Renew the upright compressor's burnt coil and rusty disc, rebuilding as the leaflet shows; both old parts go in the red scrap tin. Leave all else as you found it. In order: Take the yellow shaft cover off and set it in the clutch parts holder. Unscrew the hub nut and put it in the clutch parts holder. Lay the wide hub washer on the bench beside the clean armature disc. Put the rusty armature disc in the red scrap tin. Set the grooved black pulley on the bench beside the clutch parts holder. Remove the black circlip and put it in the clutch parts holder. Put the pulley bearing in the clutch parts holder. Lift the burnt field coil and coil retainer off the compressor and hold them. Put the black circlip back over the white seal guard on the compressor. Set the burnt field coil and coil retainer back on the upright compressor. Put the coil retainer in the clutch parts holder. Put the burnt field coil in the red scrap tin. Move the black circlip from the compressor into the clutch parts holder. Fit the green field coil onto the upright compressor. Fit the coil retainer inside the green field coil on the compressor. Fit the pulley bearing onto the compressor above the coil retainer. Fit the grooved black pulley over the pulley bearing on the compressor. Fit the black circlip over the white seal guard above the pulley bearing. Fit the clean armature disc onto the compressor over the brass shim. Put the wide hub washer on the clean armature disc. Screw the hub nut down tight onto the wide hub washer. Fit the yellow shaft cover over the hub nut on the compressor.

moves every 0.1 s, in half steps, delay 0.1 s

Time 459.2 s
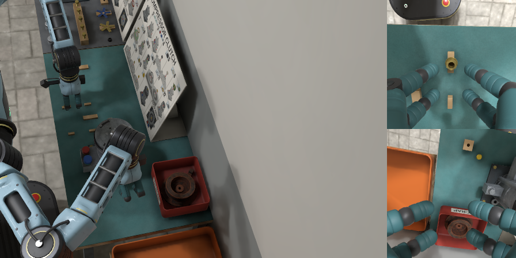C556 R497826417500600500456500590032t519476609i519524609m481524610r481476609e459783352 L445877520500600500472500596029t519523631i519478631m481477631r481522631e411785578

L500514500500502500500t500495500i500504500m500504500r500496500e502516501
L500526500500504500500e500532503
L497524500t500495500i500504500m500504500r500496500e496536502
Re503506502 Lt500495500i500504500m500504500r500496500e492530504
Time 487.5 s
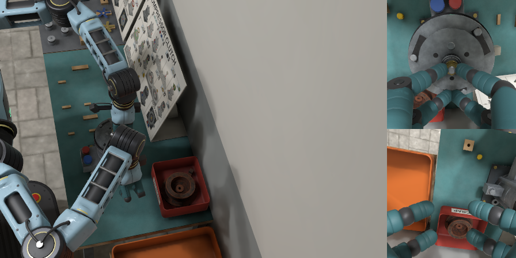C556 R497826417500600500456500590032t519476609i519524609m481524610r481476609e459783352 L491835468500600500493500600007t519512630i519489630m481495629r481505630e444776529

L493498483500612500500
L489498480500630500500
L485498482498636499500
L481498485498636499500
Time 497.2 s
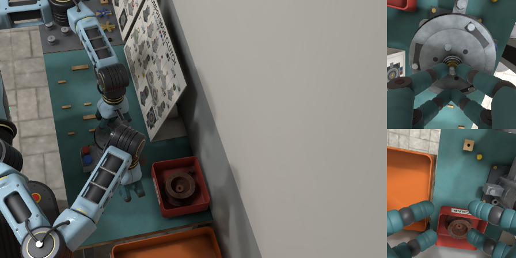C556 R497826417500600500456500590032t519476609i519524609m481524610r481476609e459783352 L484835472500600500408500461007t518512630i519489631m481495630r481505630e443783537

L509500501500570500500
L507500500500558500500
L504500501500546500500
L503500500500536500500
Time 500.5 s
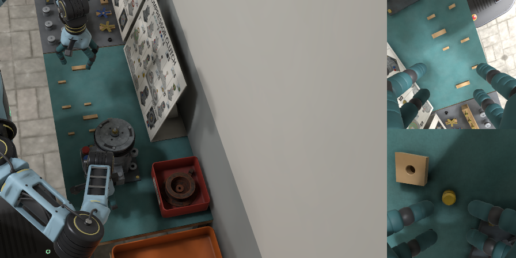C556 R479882434500600500456500590032t519476609i519524609m481524610r481476609e473793365 L453822521500600500401500515058t519537631i519463631m481464632r481537631e406783580

hold
R497510498t500505500i500495500m500495500r500505501
R496520495
R496520495t500505500i500495500m500495499r500505500e497518500
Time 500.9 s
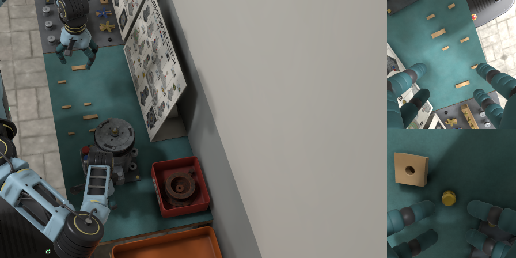C556 R478883434500600500456500590028t519478609i519522609m481522610r481478609e473794365 L452822521500600500401500515058t519537631i519463631m481464632r481537631e407783580

Rt500505500i500495500m500495500r500505500e495516497
Rt500505500i500495500m500495500r500505500
Rt500505500i500495500m500495500r500505500
Rt500505500i500495500m500495500r500505500
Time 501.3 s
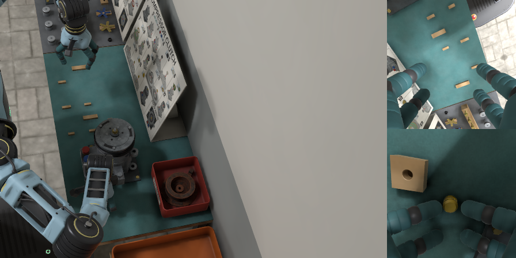C556 R478885433500600500456500590015t519485609i519516609m481516609r481485609e473796365 L452822521500600500401500515058t519537631i519463631m481464632r481537631e407783580

Rt500505500i500495500m500495500r500505500
Rt500505500i500495500m500495500r500505500
Rt500499500i500501500m500495500r500505500
Rt500499500i500501500m500495500r500505500
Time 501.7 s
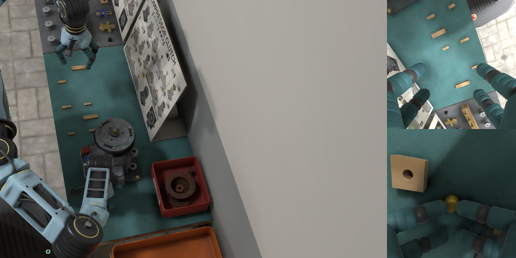C556 R478885433500600500456500590008t519488610i519513610m481511609r481489609e472796365 L452822521500600500401500515058t519537631i519463631m481464632r481537631e407783580

Rm500495500r500505500
Ri500499500m500497500r500503500
Rt500503498i500496498m500498498r500502498
Ri500495497m500498497r500502497
Rt500504498i500495497m500497497r500503497
Ri500496498
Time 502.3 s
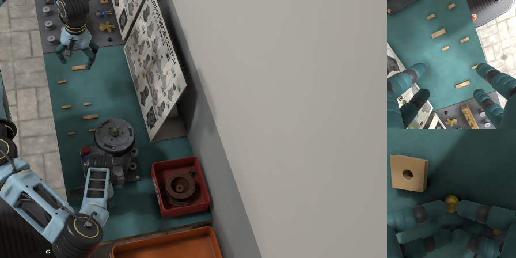C556 R478885433500600500456500590007t519489608i519512608m481507608r481494608e472796365 L452822521500600500401500515058t519537631i519463631m481464632r481537631e407783580

R498494499
R500470500
R499440502500498500500
R498410506500496500500i500496498m500497498r500503498
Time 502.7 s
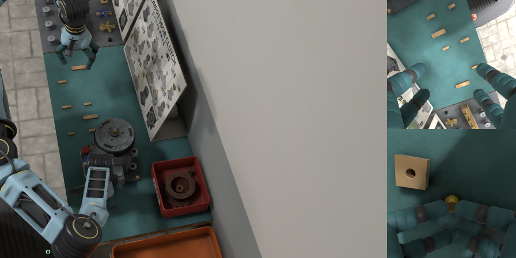C556 R478882433500600500456500590005t519490608i519511608m481507608r481494608e472795364 L453822521500600500401500515058t519537631i519463631m481464632r481537631e407783580

R499394509500494500500
R502382511498492499500t500503498i500495497m500496497r500504497
R502378514498490499500
R503376519500486500500t500504497i500494496m500494496r500506496e504458505 Le500500500
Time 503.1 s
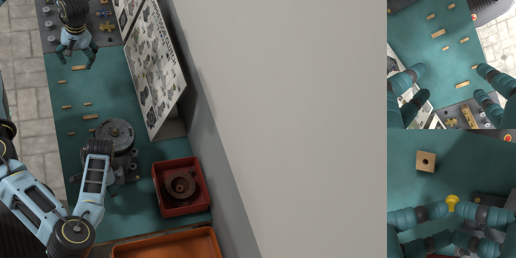C556 R479864435500600500453500588005t519489609i519511608m481506608r481494608e469791361 L452822521500600500401500515058t519537631i519463631m481464632r481537631e407783580

R503378527499480502500
R510388546499466502500
R512400567499450502500t500504498i500494497m500493496r500506496
R518418590499434502500r500507495
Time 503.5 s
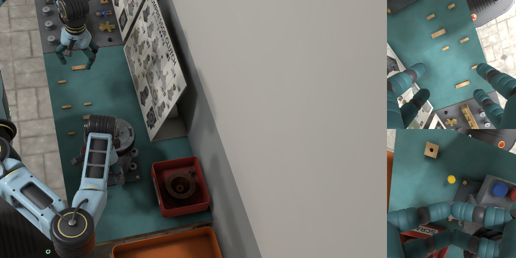C556 R480843440500600500440500580000t519493606i519506606m481506608r481495608e471784363 L452822521500600500401500515058t519537631i519463631m481464632r481537631e407783580

R520430604500422500500
R520446611500416500500t500502499i500497498m500493495
R517460612501414498500r500508495e544470609
R516488604501420498500
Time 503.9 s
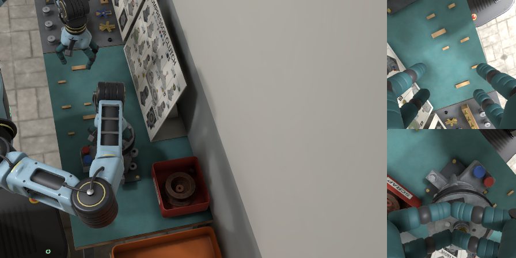C556 R484831460500600499408500539000t519493606i519506606m481506608r481495608e483776384 L453822521500600500401500515058t519537631i519463631m481464632r481537631e407782580

R514510588503430500500t500501500i500498500m500494497r500506497
R509518557503452500500t500499502i500502502m500499499r500501499
Rr500501499
hold
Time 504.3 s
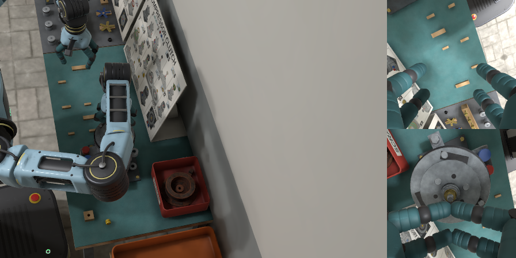C556 R486832472499600499400500508000t519493608i519507607m481506609r481494609e486776395 L452822521500600500401500515058t519537631i519463631m481464632r481537631e407782580

Rt500501500i500499500m500497498r500503498
R498498499t500503498i500496497m500494496r500506496
Rt500504497i500494496m500493494r500507494
hold
